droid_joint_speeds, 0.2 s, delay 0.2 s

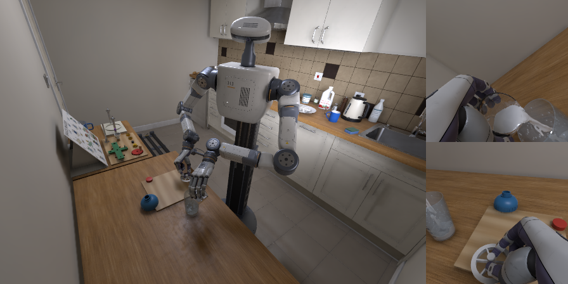R joints -18 41 -33 124 -14 -43 101, 385 -147 931, 26 56 -78, 91 -42 0, 1, tips 16 35 124, 16 59 125, 6 44 65, -10 42 58, -22 41 52. L joints 47 19 -87 105 -15 -95 80, 532 28 1012, 42 24 -88, -90 2 -43, 55, tips 15 -10 124, 21 -81 125, 4 -81 125, -13 -76 121, -28 -77 109. Torso joints 881. Camera 1038 363 1620, -76 -41 -50, -50 86 5

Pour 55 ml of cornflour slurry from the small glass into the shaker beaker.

[0.00, 0.00, 0.00, 0.00, 0.00, 0.00, 0.00, 1.00, 0.000, 0.000, 0.000, 0.000, 0.000, 0.000, 0.000, 0.000, 0.000, 0.000, 0.000, 0.000, 0.000, 0.000, 0.000, 0.00, 0.01, 0.01, 0.01, 0.00, 0.01, 0.01, 0.58, 0.000, 0.000, 0.000, 0.000, 0.000, 0.000, 0.000, 0.000, 0.000, 0.000, 0.000, 0.000, 0.000, 0.000, 0.000, 0.000]
